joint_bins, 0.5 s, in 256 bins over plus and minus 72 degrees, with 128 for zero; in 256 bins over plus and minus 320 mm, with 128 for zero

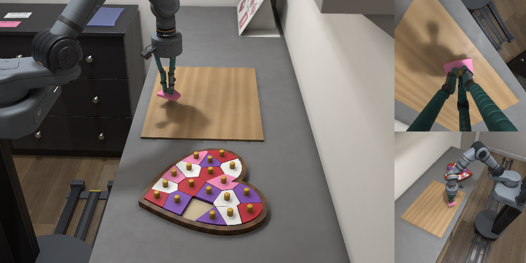R joints -19 -30 40 102 -11 44 -54, 460 339 873, 1 0 -100, -100 -2 -1, 14. Torso joints 754. Base. Camera 663 -1019 1622, -6 83 -56, 100 7 0

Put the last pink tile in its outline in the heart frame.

147 133 115 151 131 116 140 16 128 128 128 128
